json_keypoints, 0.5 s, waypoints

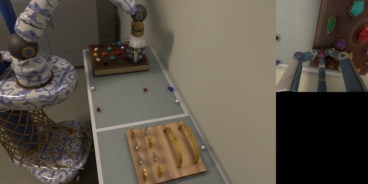R 505 215 69, 0 0 -100, -6 100 0, 12, tips 0 -15 146, 13 7 147, -12 6 147. Base. Camera 545 -653 711, -1 70 -72, 99 8 7
{"arm": {"points": [505.0, 214.6, 188.9, 506.4, 198.9, 68.9, 504.4, 231.1, 69.0], "thumb": [0.0, -14.5, 146.3], "index": [13.0, 6.9, 146.6], "middle": [-11.6, 6.4, 146.7]}, "base": [0.0, 0.0, 0.000]}

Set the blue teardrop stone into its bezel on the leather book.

{"arm": {"points": [511.4, 209.9, 209.0, 512.3, 183.5, 88.9, 511.3, 236.9, 89.0], "thumb": [0.0, -27.2, 146.4], "index": [23.5, 13.8, 146.7], "middle": [-23.1, 13.3, 146.7]}, "base": [0.1, 0.1, 0.000]}
